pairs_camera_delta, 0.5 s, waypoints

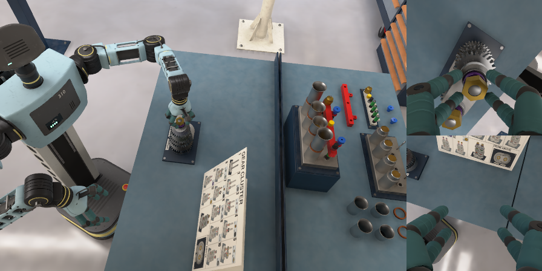R -323 228 974, 47 39 79, 20 83 -53, 70, tips 19 -43 130, 19 43 131, -19 43 131, -19 -42 131. L -95 -61 1285, -4 55 83, -91 33 -26, 31, tips 19 24 131, 19 -24 131, -19 -24 131, -19 24 131. Base. Camera 2113, 3 -55 -83

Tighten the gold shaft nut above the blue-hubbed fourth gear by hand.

R: position x=+0 y=+0 z=+0 grip=+1 thumb thumb_x=+0 thumb_y=-1 thumb_z=+0 index index_x=+0 index_y=+1 index_z=+0 middle middle_x=+0 middle_y=+0 middle_z=+0 ring ring_x=+0 ring_y=-1 ring_z=+0 | L: position x=+0 y=+0 z=+0 rotation rx=+1.3 ry=-19.1 rz=-29.6 grip=-13 thumb thumb_x=+0 thumb_y=-7 thumb_z=+0 index index_x=+0 index_y=+7 index_z=+0 middle middle_x=+0 middle_y=+7 middle_z=+0 ring ring_x=+0 ring_y=-7 ring_z=+0 | base forward=+0 left=+0 turn_left=+0.0
